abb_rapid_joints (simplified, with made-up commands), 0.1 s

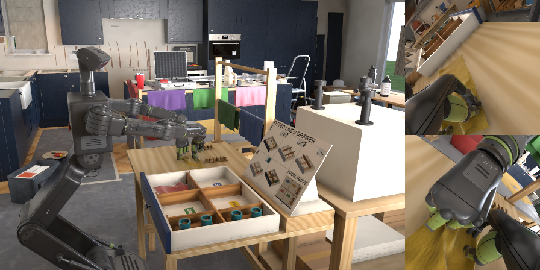R joints 74 -11 -90 27 108 -48 -48, 591 130 16, 1 1 -100, 29 96 2, 22, tips 15 28 124, 24 65 125, 6 65 125, -10 40 66, -21 39 60. L joints 75 36 -91 67 122 -69 -87, 506 159 16, 0 -2 -100, 28 96 -2, 0, tips 14 -39 125, 24 -47 124, 8 -50 126, -10 -42 56, -22 -42 51. Torso joints 378. Base. Camera -101 -1676 717, 36 89 -28, 93 -38 0
T_ROB_R: MoveAbsJ [74.3,-10.7,-90.0,27.0,107.6,-48.0,-47.5], v10, fine, tool0;
T_ROB_R: g_MoveTo 21.7;
T_ROB_R: Set_thumb [14.8,28.2,124.2];
T_ROB_R: Set_index [23.8,64.9,125.1];
T_ROB_R: Set_middle [6.5,65.0,125.2];
T_ROB_R: Set_ring [-9.6,40.5,66.3];
T_ROB_R: Set_little [-21.1,39.3,59.6];
T_ROB_L: MoveAbsJ [74.5,36.0,-91.4,66.5,121.8,-69.0,-87.2], v10, fine, tool0;
T_ROB_L: g_MoveTo 0.0;
T_ROB_L: Set_thumb [13.9,-38.6,125.3];
T_ROB_L: Set_index [23.7,-46.5,124.4];
T_ROB_L: Set_middle [8.4,-50.4,125.7];
T_ROB_L: Set_ring [-10.5,-42.5,56.1];
T_ROB_L: Set_little [-21.9,-41.7,51.1];
Set_torso [378.2];
Set_base [0.0,0.0,0.0];

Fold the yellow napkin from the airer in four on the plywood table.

T_ROB_R: MoveAbsJ [74.3,-10.7,-89.9,26.6,107.3,-47.3,-48.2], v20, fine, tool0;
T_ROB_R: g_MoveTo 21.9;
T_ROB_R: Set_thumb [14.9,27.8,124.1];
T_ROB_R: Set_index [23.8,65.1,125.1];
T_ROB_R: Set_middle [6.5,65.5,125.2];
T_ROB_R: Set_ring [-9.6,40.5,66.4];
T_ROB_R: Set_little [-21.0,39.4,60.0];
T_ROB_L: MoveAbsJ [74.0,35.7,-91.5,66.0,121.7,-68.9,-87.6], v40, fine, tool0;
T_ROB_L: g_MoveTo 0.1;
T_ROB_L: Set_thumb [17.1,-63.3,115.1];
T_ROB_L: Set_index [20.7,-38.7,121.0];
T_ROB_L: Set_middle [5.4,-39.4,119.7];
T_ROB_L: Set_ring [-10.7,-42.7,55.7];
T_ROB_L: Set_little [-21.3,-40.8,51.8];
